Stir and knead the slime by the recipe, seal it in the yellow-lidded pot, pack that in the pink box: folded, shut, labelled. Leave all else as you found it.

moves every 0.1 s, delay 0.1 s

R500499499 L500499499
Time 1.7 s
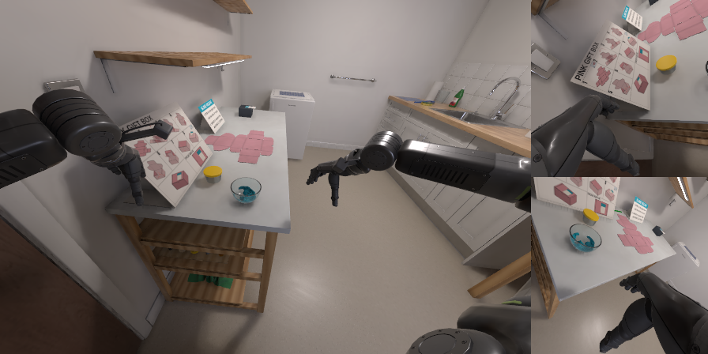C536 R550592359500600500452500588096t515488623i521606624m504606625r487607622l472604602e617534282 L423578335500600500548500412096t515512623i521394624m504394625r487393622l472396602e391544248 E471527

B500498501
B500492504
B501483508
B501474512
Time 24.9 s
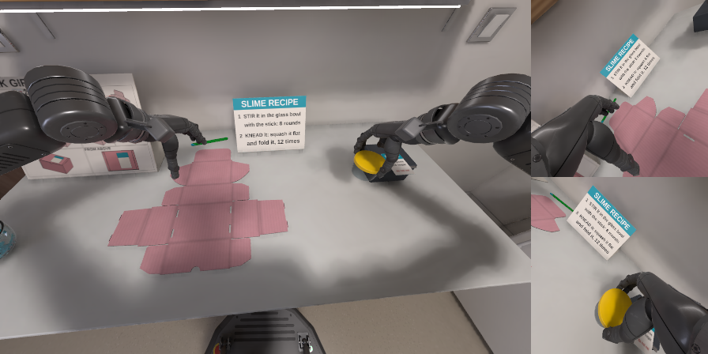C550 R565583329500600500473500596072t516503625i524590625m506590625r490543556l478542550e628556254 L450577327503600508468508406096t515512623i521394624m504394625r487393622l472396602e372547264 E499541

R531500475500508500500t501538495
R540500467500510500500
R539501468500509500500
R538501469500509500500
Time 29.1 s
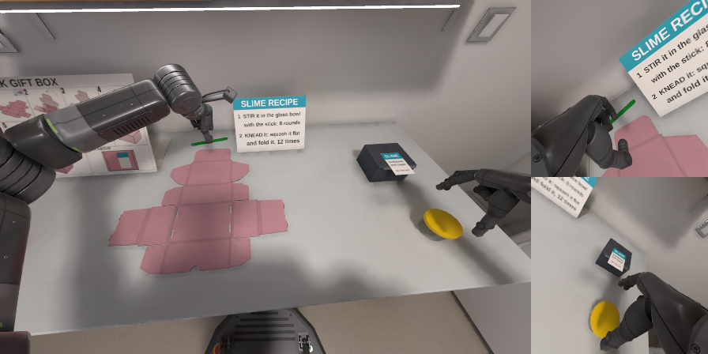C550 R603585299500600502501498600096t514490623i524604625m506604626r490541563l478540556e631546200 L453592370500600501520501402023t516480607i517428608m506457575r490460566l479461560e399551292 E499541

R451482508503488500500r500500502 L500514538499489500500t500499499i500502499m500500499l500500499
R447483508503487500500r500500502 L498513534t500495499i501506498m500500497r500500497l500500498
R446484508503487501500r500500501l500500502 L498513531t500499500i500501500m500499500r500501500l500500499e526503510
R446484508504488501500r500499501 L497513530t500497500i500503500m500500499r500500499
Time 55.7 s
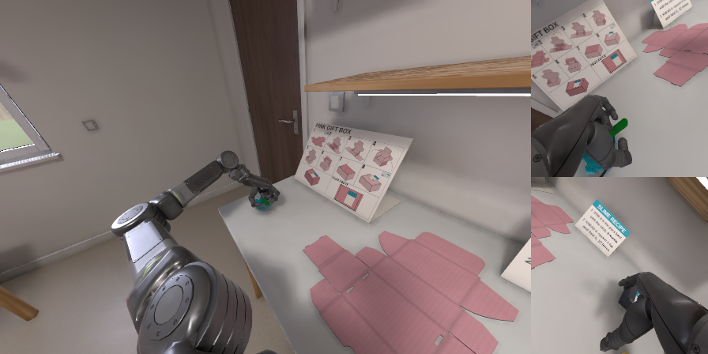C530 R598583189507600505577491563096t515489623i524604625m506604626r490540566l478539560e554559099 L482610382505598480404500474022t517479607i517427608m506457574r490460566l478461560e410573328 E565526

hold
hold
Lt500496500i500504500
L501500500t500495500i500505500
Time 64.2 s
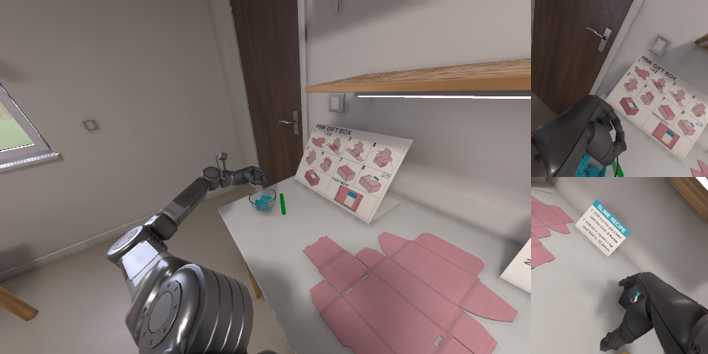C530 R599583189507600505577491563096t515489623i524604625m506604626r490540566l478539560e554559099 L486593403588540475473500404000t516463610i521457600m507456574r490460566l479461559e406584320 E565526

hold
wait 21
L504497498509506508500
L507494496518512516500t502499498i498489507
L509492495522515519500t501507497i496480508
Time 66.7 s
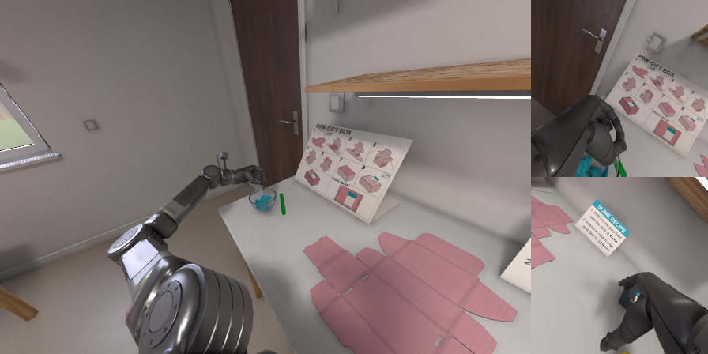C530 R599583189507600505577491563096t515489623i524604625m506604626r490540566l478539560e554559099 L487592402582552474465508407000t516463610i521456600m507456574r490460566l479461559e407582322 E565526

L509493494522515519500t501513496i496476507
L509493494522515520500t500512498
L509494493522515520500t500509501i499489500
L509495494523515519500t500504500
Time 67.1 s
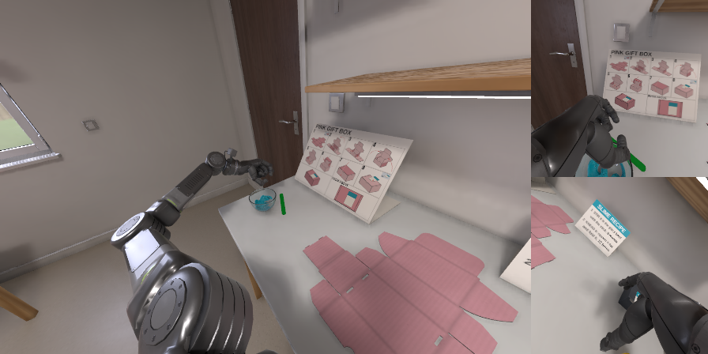C530 R599583189507600505577491563096t515489623i524604625m506604626r490540566l478539560e554559099 L489591400558579480441523422016t516476607i517432607m507456574r490460566l479461559e409576326 E565526

L509496493522515519500
L509498493522515519500
L509500492522515519500e505494506
L510506491522515519500e504497504
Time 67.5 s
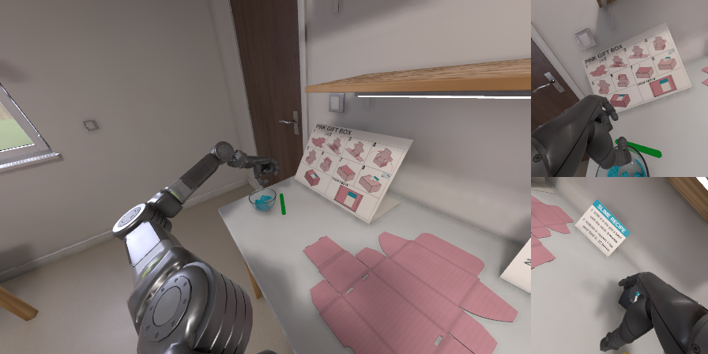C530 R598583189507600505577491563096t515489623i524604625m506604626r490540566l478539560e554559099 L491591398531595499420525445020t517477607i517429607m507456574r490460566l479461559e410573329 E565526

L512511489522515519500
L512517489522515519500
L511520489522515519500
L510522490522515519500
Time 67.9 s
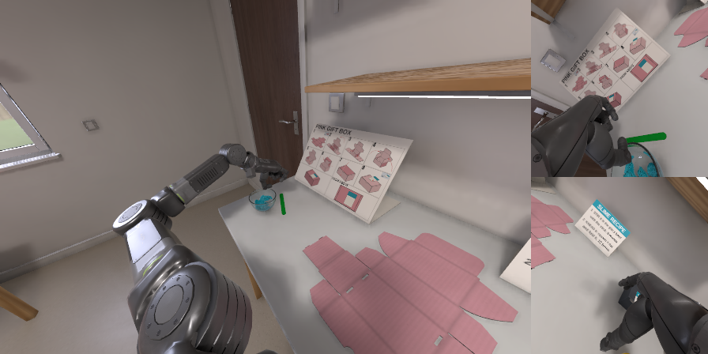C530 R598583189507600505577491563096t515489623i524604625m506604626r490540566l478539560e554559099 L495598395507596526405514471020t517477607i517429607m507456574r490460566l479461559e410570329 E565526

L509523491521514518500
L506526493514510513500e498499499
L505530495508505507500
L503533498
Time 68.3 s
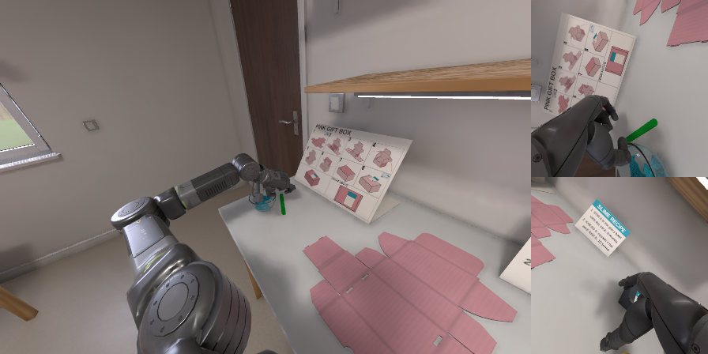C530 R599584189507600505577491563096t515489623i524604625m506604626r490540566l478539560e554559099 L497609393494588546401500487020t517477607i517429607m507456574r490460566l479461559e410569329 E565526

L501533499
L500521500
hold
hold
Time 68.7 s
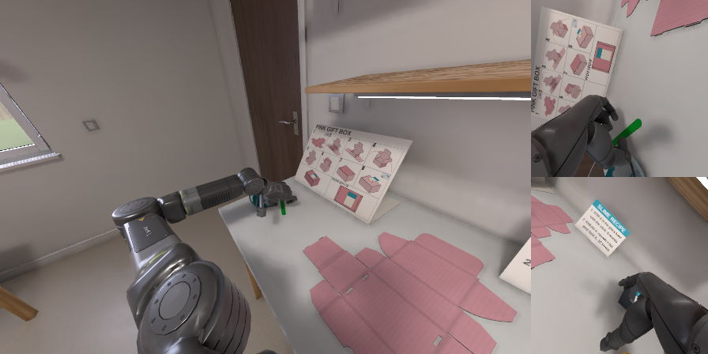C530 R599584189507600505577491563096t515489623i524604625m506604626r490540566l478539560e554559099 L497618392494588547401500487020t516477606i517429607m507456574r490460566l479461559e410569330 E565526

Lt501500500
hold
hold
hold
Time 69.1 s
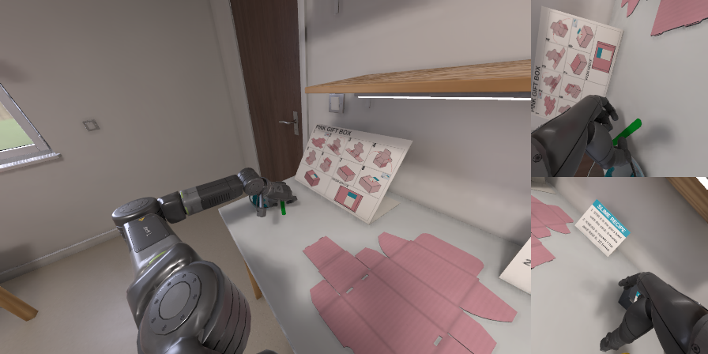C530 R599584189507600505577491563096t515489623i524604625m506604626r490540566l478539560e554559099 L497618392494588547401500487020t517477606i517429607m507456574r490460566l479461559e410569330 E565526

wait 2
L500498500
L500496500
L500495500
L500494500
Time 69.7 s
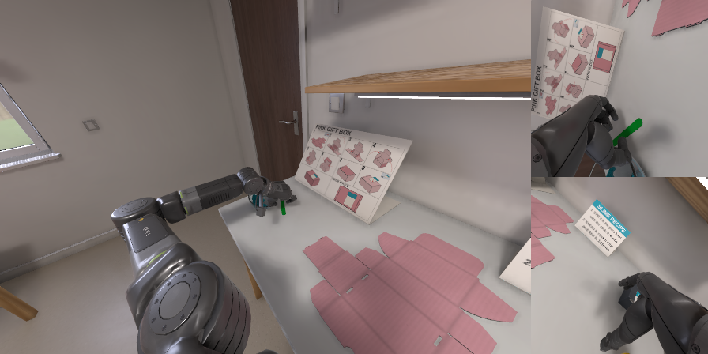C530 R599584189507600505577491563096t515489623i524604625m506604626r490540566l478539560e554559099 L497617392494588547401500487020t517477606i517429607m507456574r490460566l479461559e410569329 E565526

L500494500
L500494501
L500494501e501505500
L500494500e501504500
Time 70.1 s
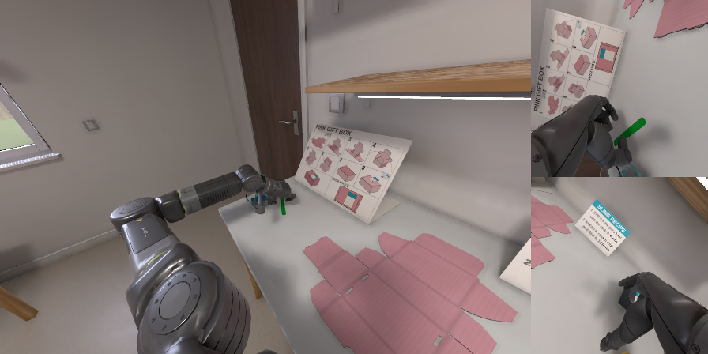C530 R599583189507600505577491563096t515489623i524604625m506604626r490540566l478539560e554559099 L497614393494588547401500487020t517477606i517429607m507456574r490460566l479461559e410569329 E565526

L501494500
L501494500
L500495500
L500493500
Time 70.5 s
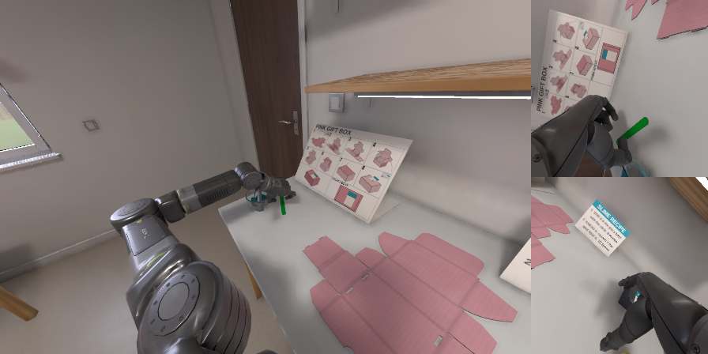C530 R599583189507600505577491563096t515489623i524604625m506604626r490540566l478539560e554559099 L496612393494588547401500487020t517477606i517429607m507456574r490460566l479461559e410569329 E565526

L501487500
L502481500
L502479499
L502478499
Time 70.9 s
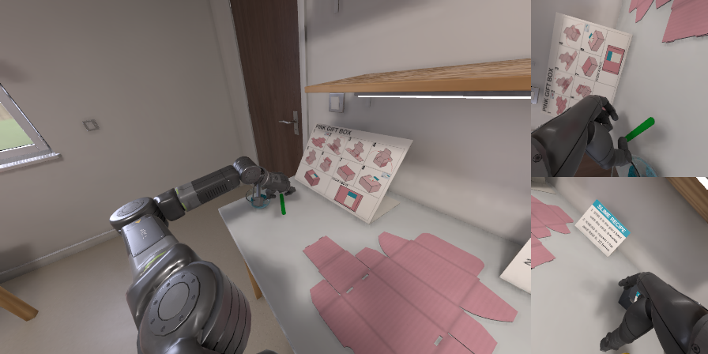C530 R599583189507600505577491563096t515489623i524604625m506604626r490540566l478539560e554559099 L497606393494588547401500487020t517477606i517429607m507456574r490460566l479461559e410569329 E565526

L502478499
L503479500
L502486500
hold
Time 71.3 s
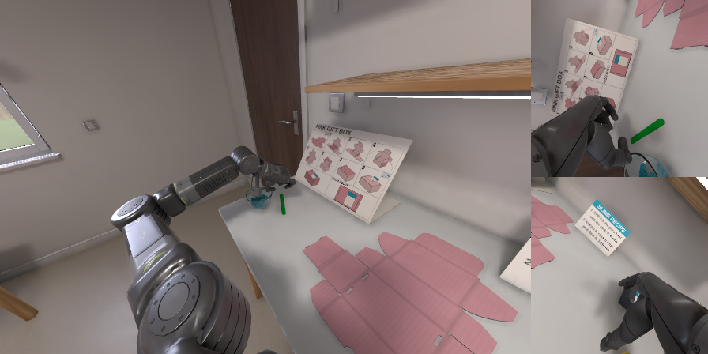C530 R599583189507600505577491563096t515489623i524604625m506604626r490540566l478539560e554559099 L497598392494588547401500487020t517477606i517429607m507456574r490460566l479461559e411568330 E565526

hold
hold
L502512500492502499500e503503503
L503525501484504498500e509503508
L503532502480505498500
